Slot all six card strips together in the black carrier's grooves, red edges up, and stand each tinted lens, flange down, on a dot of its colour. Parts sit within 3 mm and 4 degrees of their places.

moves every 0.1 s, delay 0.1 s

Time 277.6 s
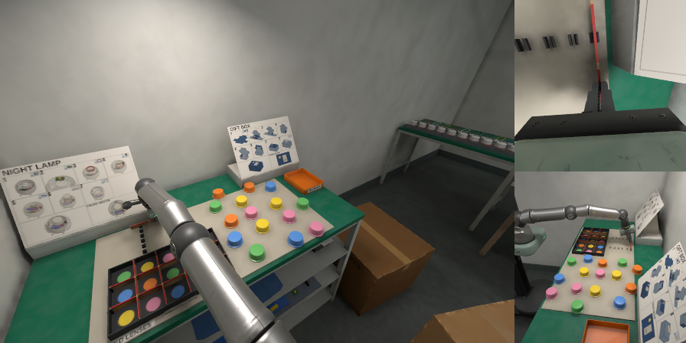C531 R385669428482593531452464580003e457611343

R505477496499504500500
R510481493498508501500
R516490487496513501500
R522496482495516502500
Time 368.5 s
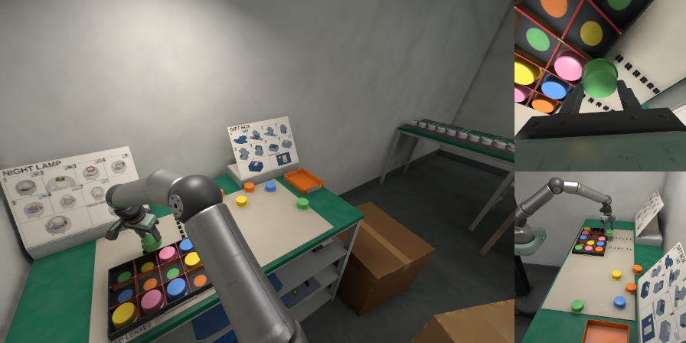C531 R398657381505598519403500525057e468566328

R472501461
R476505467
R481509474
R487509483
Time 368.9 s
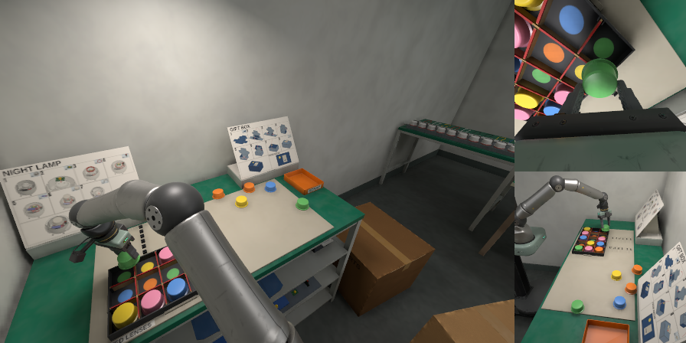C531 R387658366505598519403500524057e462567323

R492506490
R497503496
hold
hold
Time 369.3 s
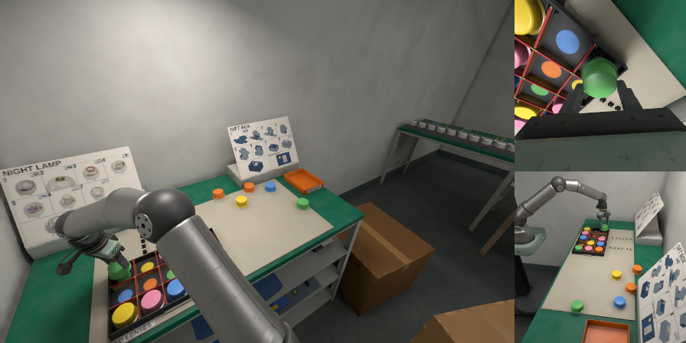C531 R383660361505598519403500524057e459568321

R500500500
R500501500
R500504499
R500509499
R500514500
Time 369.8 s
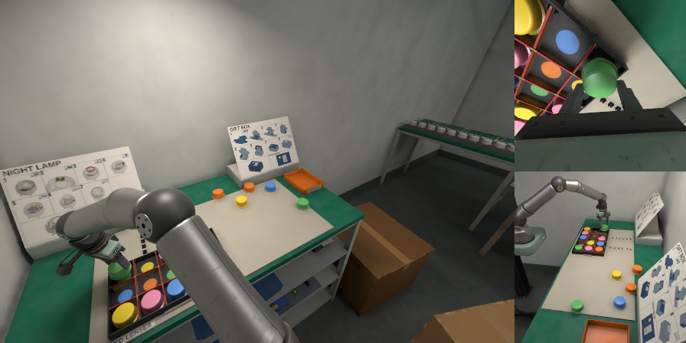C531 R383661361505598519403500524057e459569322

R500517500
R500515500
R500511500
R501507500
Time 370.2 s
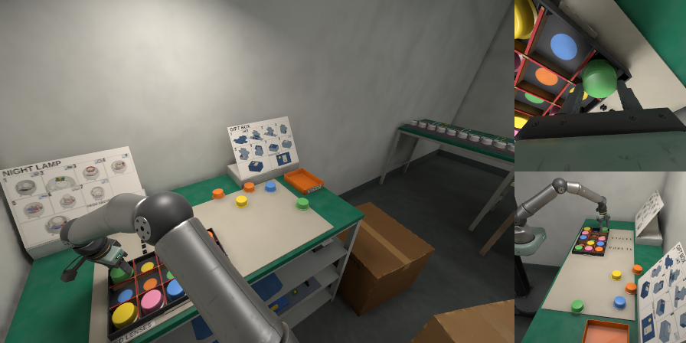C531 R383668361505598519403500524057e457571322

hold
R500501500
hold
hold
R500500500500500500510
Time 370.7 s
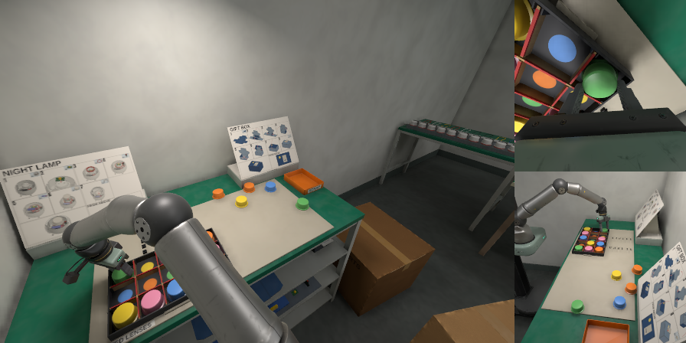C531 R383670361505598519403500524057e457572323

R500500500500500500507
hold
hold
R500499500
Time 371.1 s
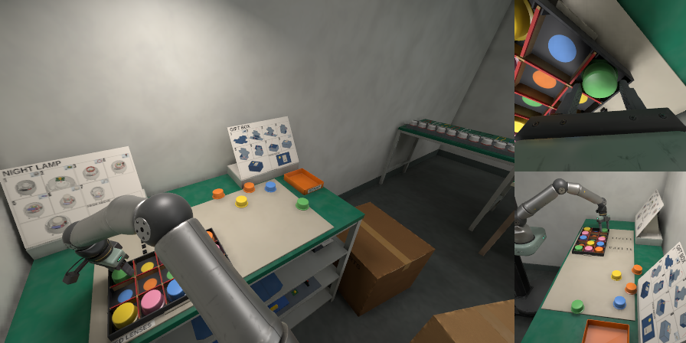C531 R383670361505598519403500524064e457572323

R500495500
R501489500
R505483503500501500500
R512480506499503500500
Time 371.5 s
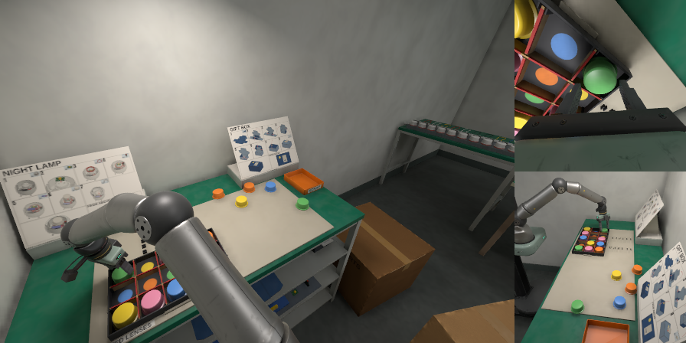C531 R384665361505598519403500524064e459569322

R523485513499503500500
R534493519499503500516
R541499523499504500500
R545500524500504500500
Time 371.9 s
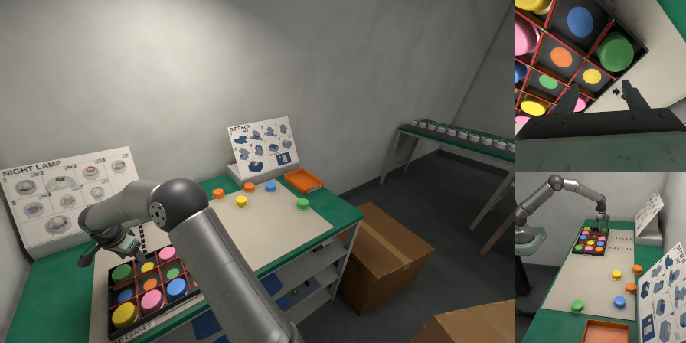C531 R396661367506598517404500529080e465564324

R546500525500504500500
R547500525499504501500
R547500525499503501500
R546500525499503500500
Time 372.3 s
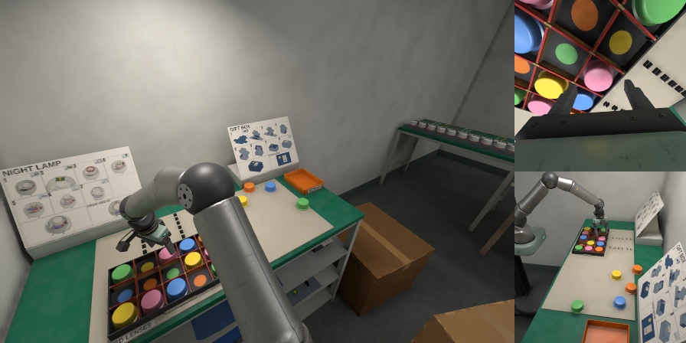C531 R419661380505599516406499535080e481557328

R545500525499504500500
R546500525500504500500
R547499525500503500500
R546500525499503500500
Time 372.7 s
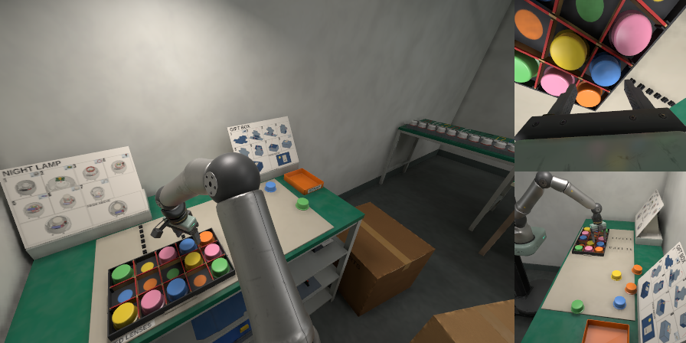C531 R440661391506599515408499540080e492554331

R546500525499504500500
R546500525499504500500
R546500525500504500500
R546500525500504500500
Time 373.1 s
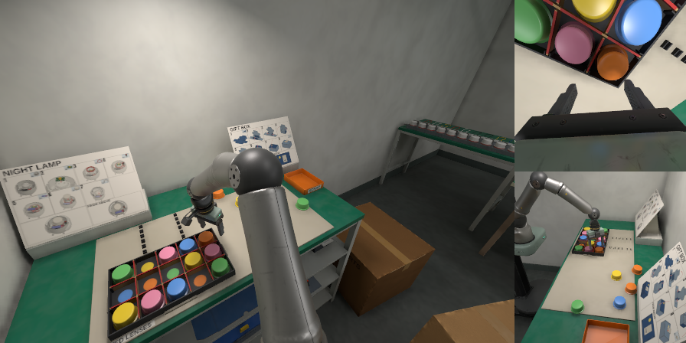C531 R460661402506599514411500545080e502554334

R546500525499503500500
R547500525499503500500
R547500525500504500500
R546500525500504500500
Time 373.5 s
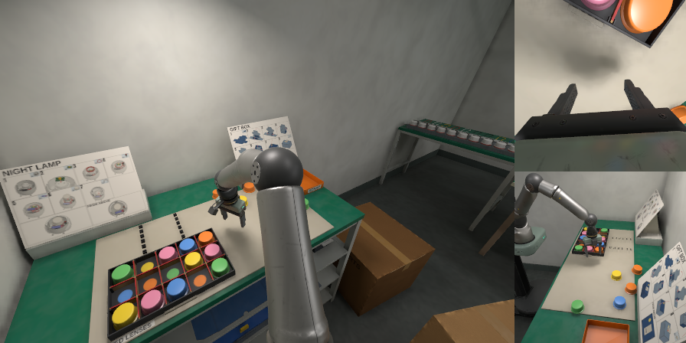C531 R481661414507599512413500550080e512556338

R546500526499504501500
R546500525499504501500
R546500525500503500500
R545500525500503500500
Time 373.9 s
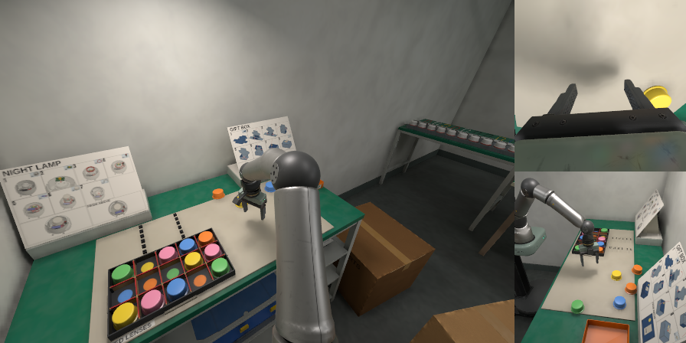C531 R502661425507599511416500555080e522560342

R546500525500504500500
R546500525500504500500
R546500525499503500500
R547501525499503500500
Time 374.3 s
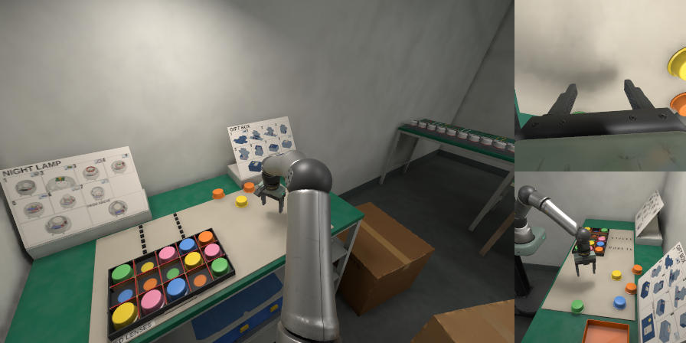C531 R523661436507599509419500559080e530568348

R547501525500504500500
R546500525500504500500
R545500525500504500500
R542501524500504500500
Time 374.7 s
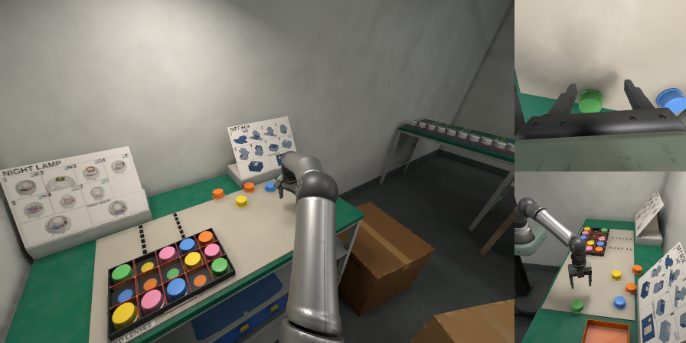C531 R541661446507599508423500563080e536578353

R536504520500503500500
R528507516500502500500
R519507511
R511505506
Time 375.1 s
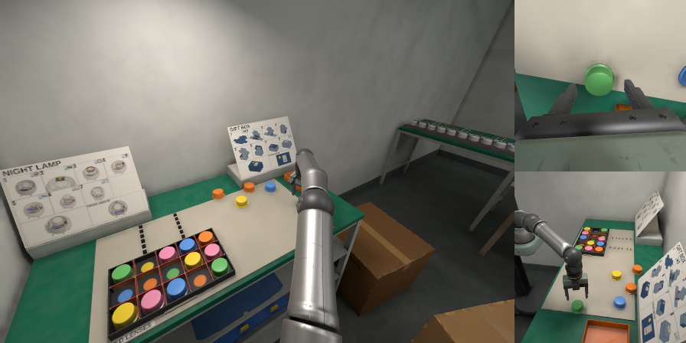C531 R556664454507600507425500566080e540600361

R505502503
hold
hold
hold
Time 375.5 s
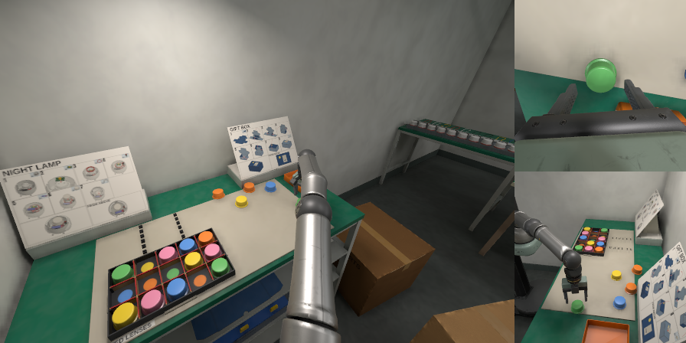C531 R557664455507599508425500566080e540603362

R500506501
R500512502
R500515502
R500513501
R501508500
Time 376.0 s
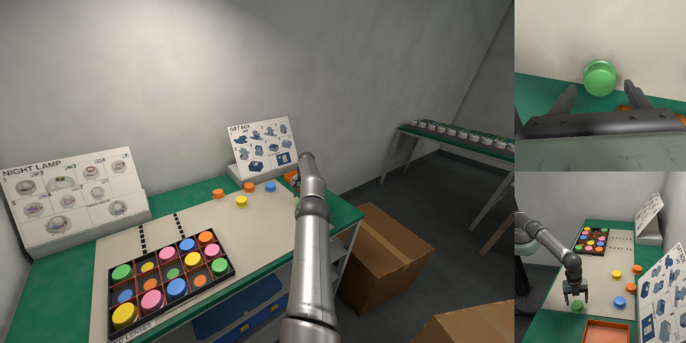C531 R557669456507599508425500566080e540606362

R500504500
hold
hold
R500500500500501500474
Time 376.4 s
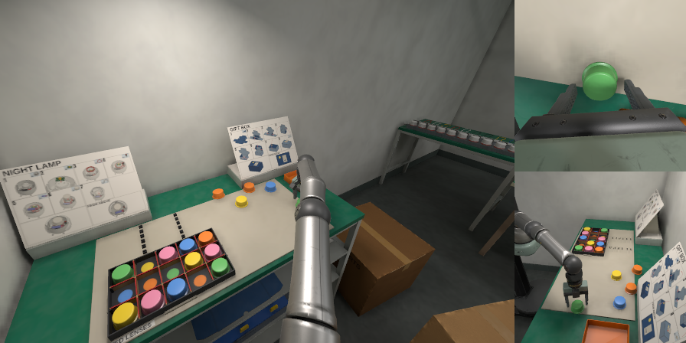C531 R557671456507599508425500566080e540607362

hold
hold
R500500500500499500493
hold
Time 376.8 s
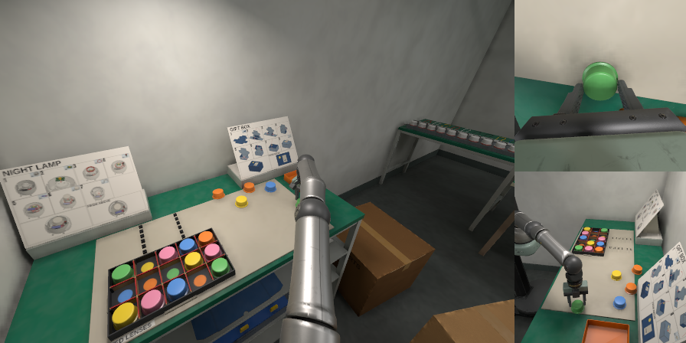C531 R557671456507599508426500567058e540607362

R501500500500500500493
hold
hold
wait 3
R500493500
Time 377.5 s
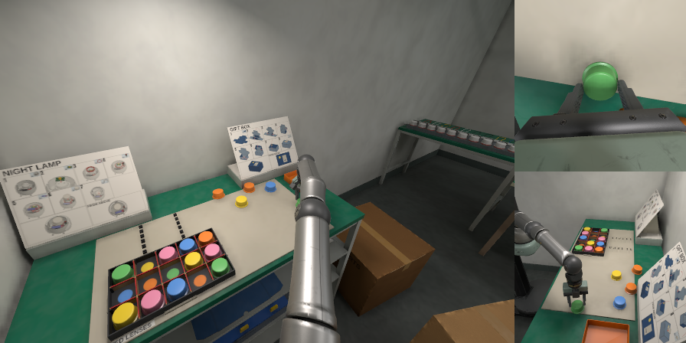C531 R558671456507599508425500567058e540607362

R499485500
R497475498500502500500
R493469496500505500500
R485474489500507500500
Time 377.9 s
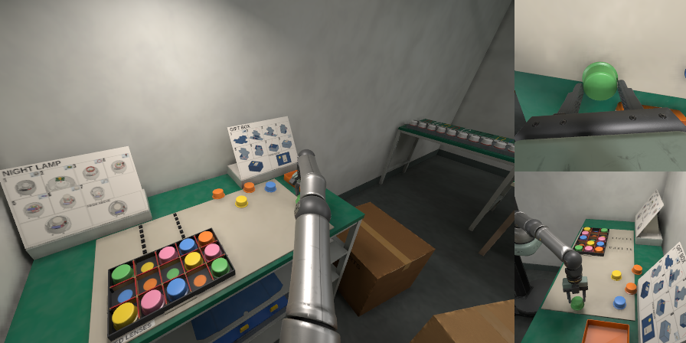C531 R556661455507599508428500569058e539601361

R475485482500509500500
R466492475500510500500
R460497471500509501500
R457500469499509501500
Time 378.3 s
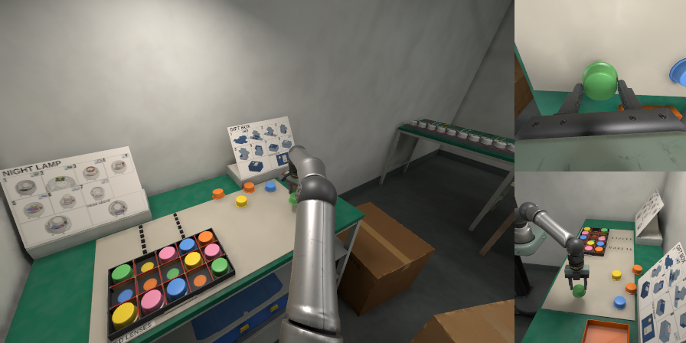C531 R542656445508599507438499579058e536578353

R456501469499510500500
R455501469499510500500
R456500469499509500500
R457500469500509500500
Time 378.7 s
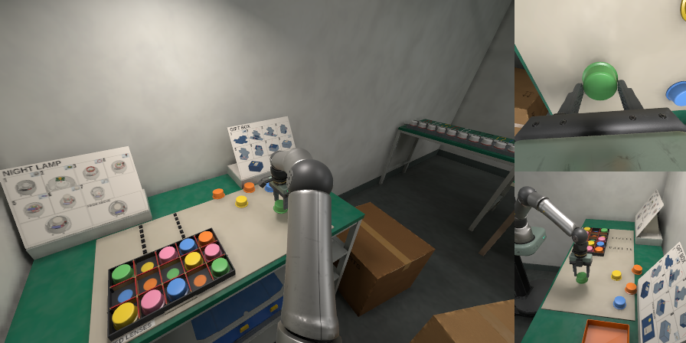C531 R522657431509599505451500587058e527564345

R456500469500510500500
R456499469499510500500
R456500470499510500500
R457500470500509500500
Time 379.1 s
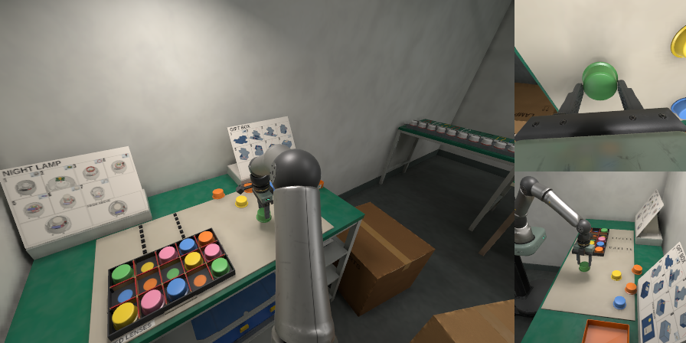C531 R505657419510599504463500593058e519557339

R457500469500509500500
R456499469500510500500
R456500470499510500500
R457500469499510500500
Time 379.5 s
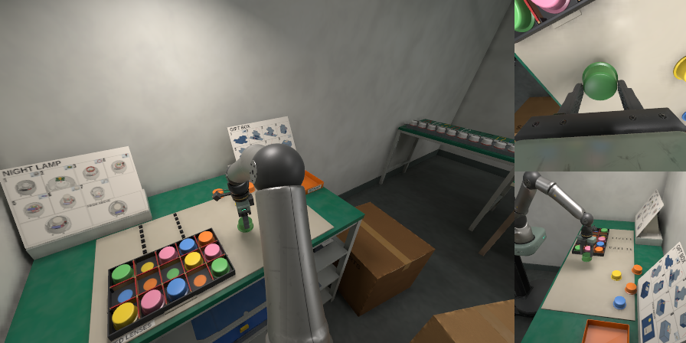C531 R485656405511599503478500598058e509551333

R457500469500509500500e484494488
R456499470500509500500
R457500470500510501500
R456500469500510501500
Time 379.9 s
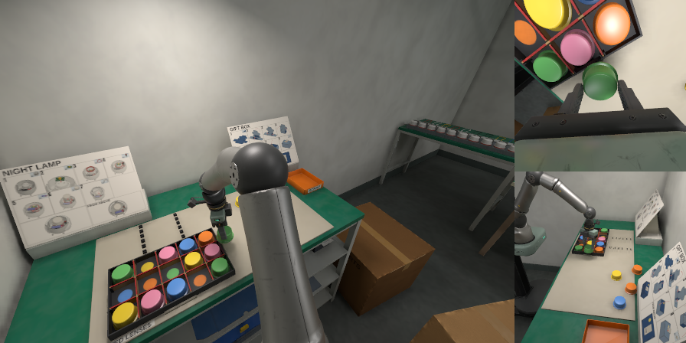C531 R464656390510599501495500600058e499548326

R456500469500509500500
R456500470499509500500
R456500469499510500500
R457500470500510500500
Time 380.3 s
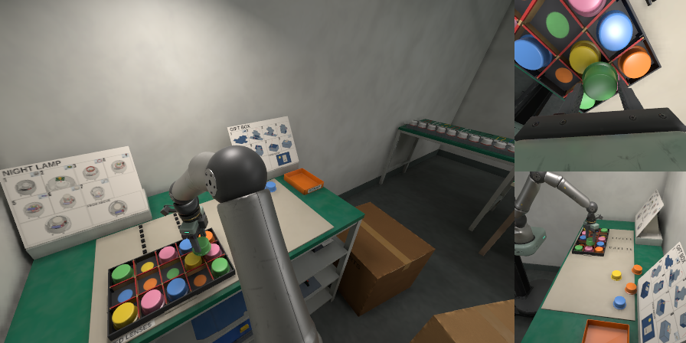C531 R444656376511599499510500600058e489548321

R459501471500509500500
R465505476500508500500
R473509481500507500500
R481509487500504501500
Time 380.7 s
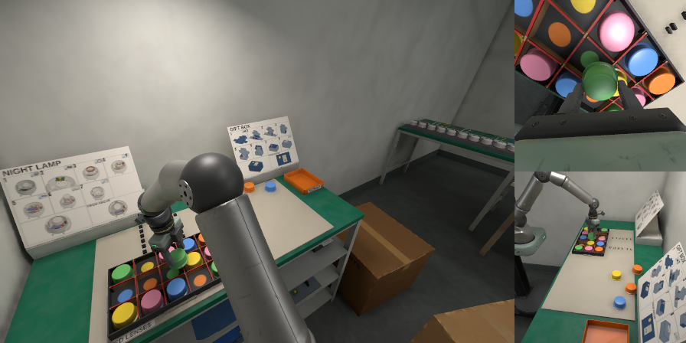C531 R428659365511599498522500597058e481550319

R489506492500502501500
R495503496
hold
hold
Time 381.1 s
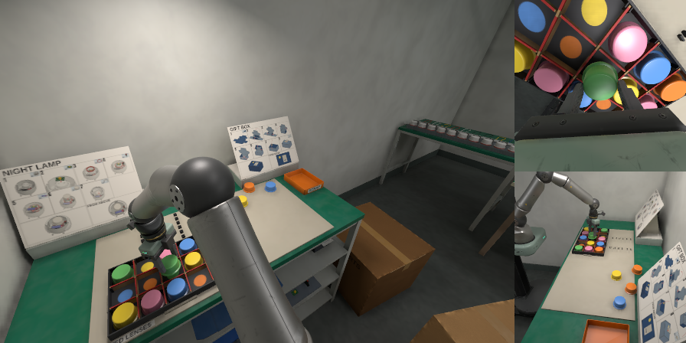C531 R425660362510599497524500597058e479551318

R501505501
R500510501
R500514501
R500516500
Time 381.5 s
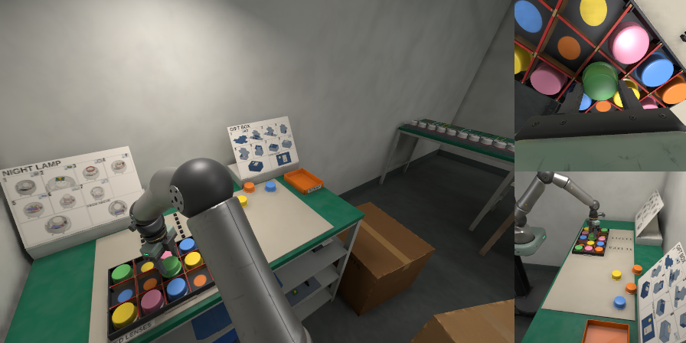C531 R425663363510599497524500597058e478552319

R500515500
R500512500
R500507499
R500503499
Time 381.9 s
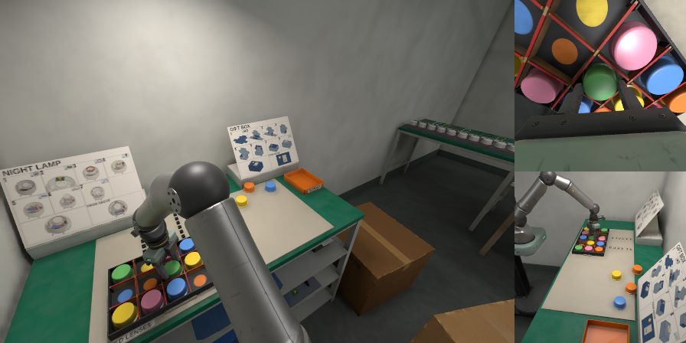C531 R425669363510599497524500597058e476554321

R500501500
hold
hold
R500500500500500500510
R500500500500500500505
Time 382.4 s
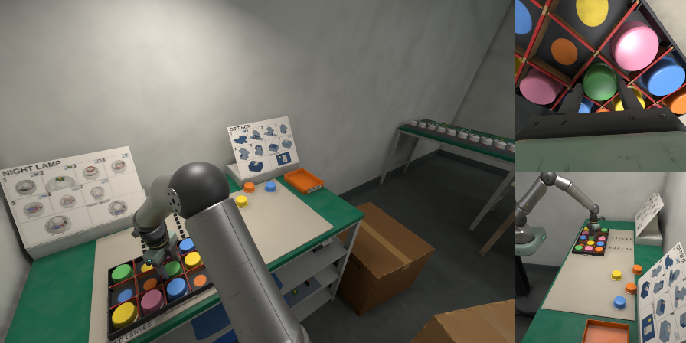C531 R425670363510599497524500597058e476555322

hold
hold
R500499500
R500495500
R500489501500499500500
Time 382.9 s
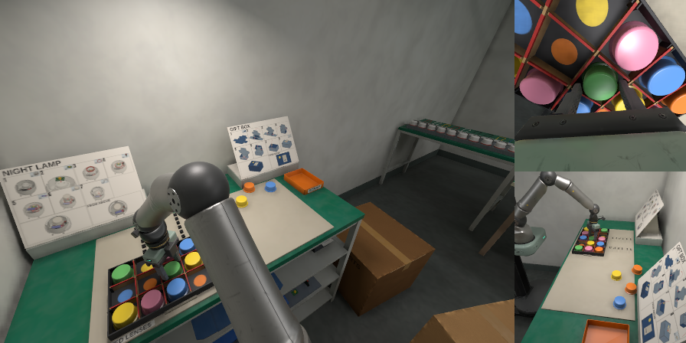C531 R425669363510599497524500597063e476554321

R502483505501494499500
R506480511501490499500
R513485522500487499500
R519493533500485498517
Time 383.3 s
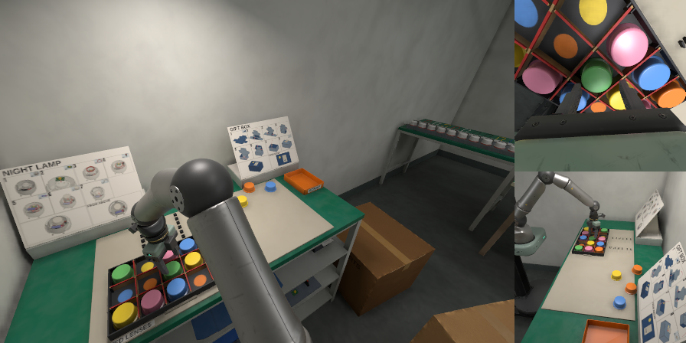C531 R427662366511599499513499599063e480552321

R522499540501485498500
R524500543501484498500
R525500545501484498500
R525500545501485498500
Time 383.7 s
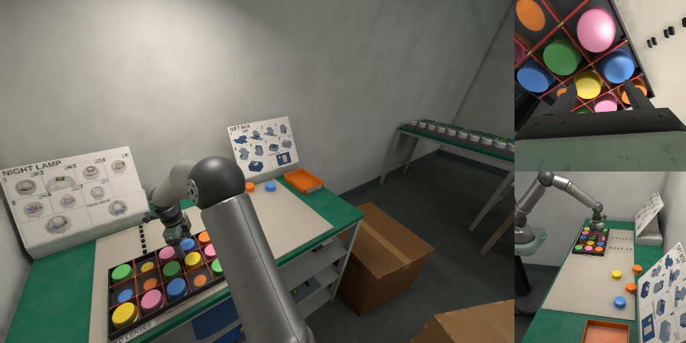C531 R437661384514599503489498599080e484556329

R526500545501485498500
R526500545501484498500
R525500545501484499500
R525501544501485499500
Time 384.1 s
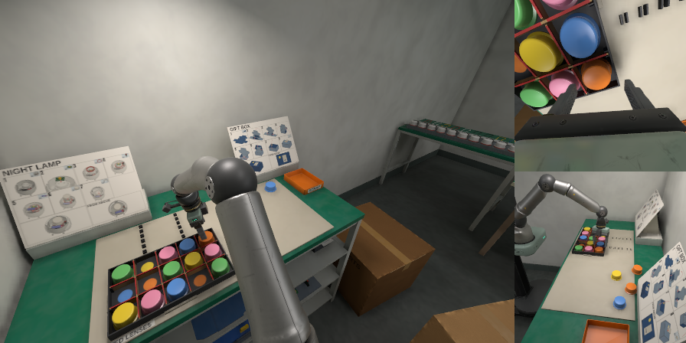C531 R449661405515599508465498594080e490562338

R525500544501485498500
R524500545502484498500
R525500545502484498500
R525500545501485498500
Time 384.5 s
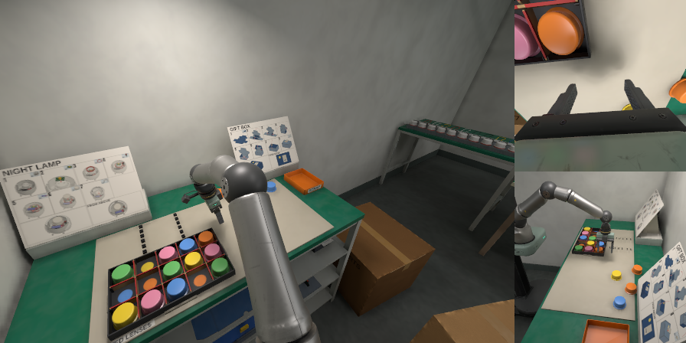C531 R458661422515598512446498584080e494568345

R525500545501485499500
R525501544501484499500
R525500544501484498500
R522501542501485498500
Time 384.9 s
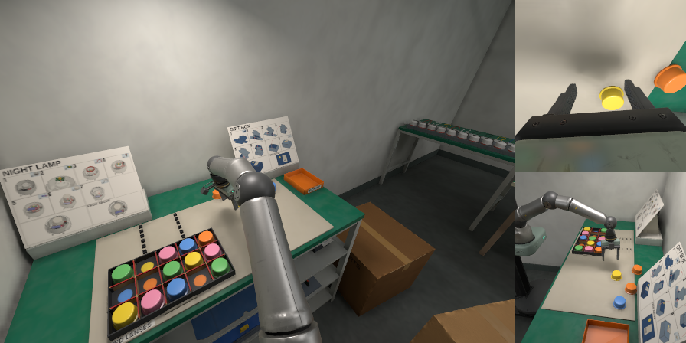C531 R470661442514598517427499569080e499580354

R519504535501487499500
R516506528501489499500
R510506519501493499500
R505505511
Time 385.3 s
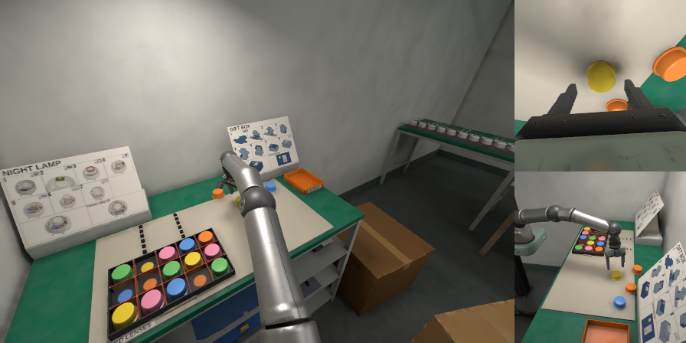C531 R479663459512597520414500552080e500601362

R502502505
R501500502501500500500
hold
R500500500
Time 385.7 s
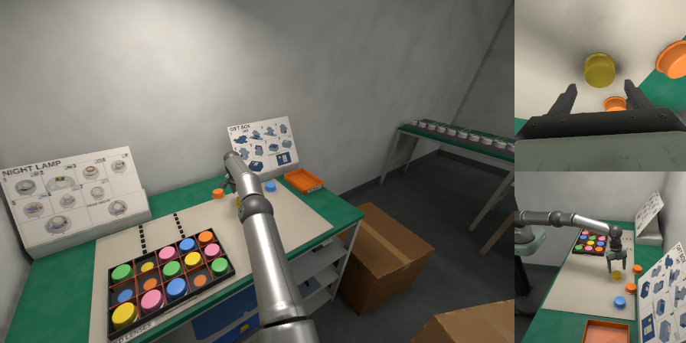C531 R480664461512597521414500550080e499603362

R499502500
R500506501
R500512501
R500515501
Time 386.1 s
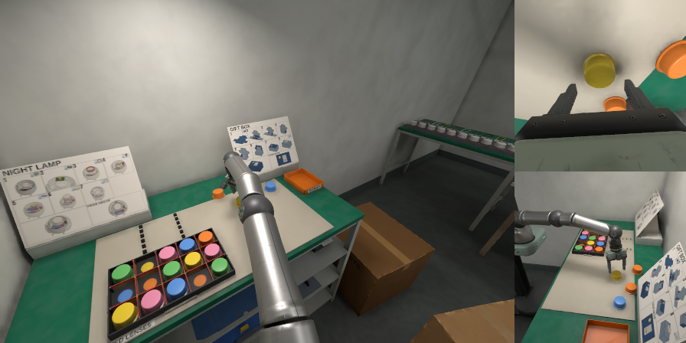C531 R480665461512597521414500551080e499604362

R501513500
R501508500
R500503501
hold
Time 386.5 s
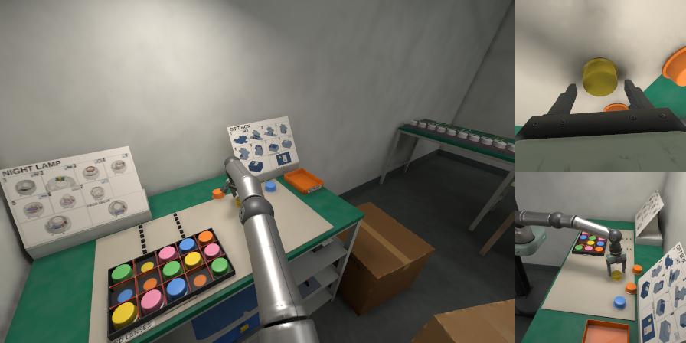C531 R481670461512597521414500551080e500606363

hold
hold
R500500500500500500473
hold
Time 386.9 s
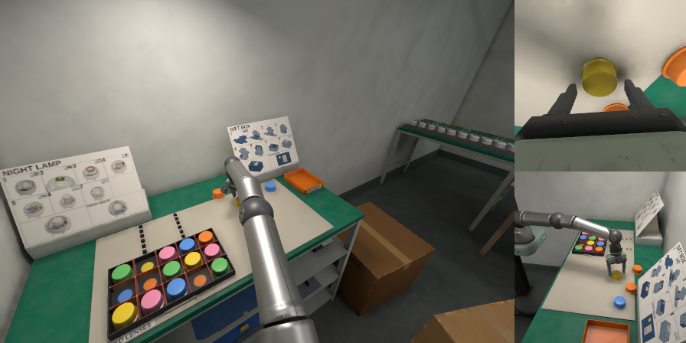C531 R481670462512597521414500551080e499606363

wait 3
R500500500500500500492
hold
hold
R500493500
R500485499
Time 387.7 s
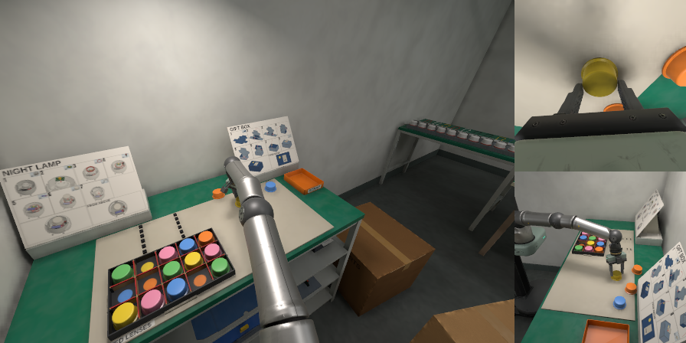C531 R481669461512597521414500551058e500606363

R498475497500503500500
R495469494500507500500
R487475486500511500500
R481484477500514500500
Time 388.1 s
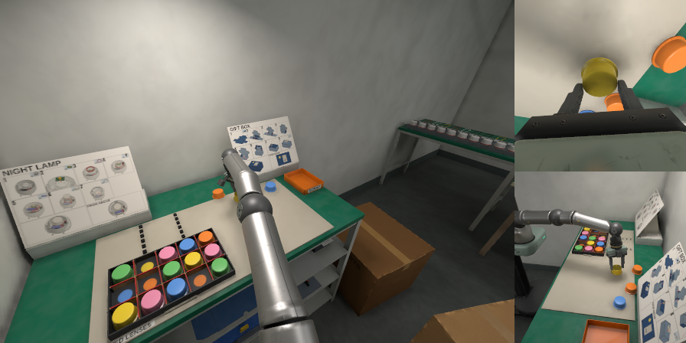C531 R478658458514597520419500559058e498598361

R474493468499515500500
R468498462499514500500
R466500461500514500500
R467500461500515500500
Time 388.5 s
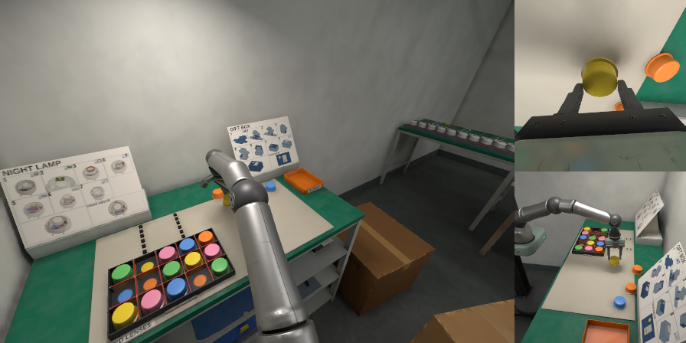C531 R464656443518597517434500576058e493582353

R467500461499515500500
R466500460499515500500
R466500460500514500500
R466500461500514500500e484489486
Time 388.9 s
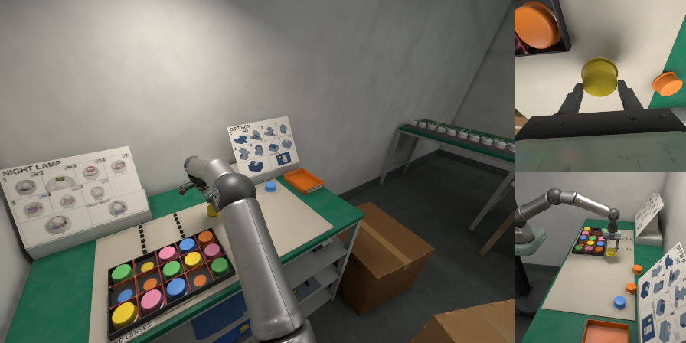C531 R449656425522597512453500588058e485574346

R466500461499515500500
R466500461499515500500
R466499461500515500500
R466500461500514500500
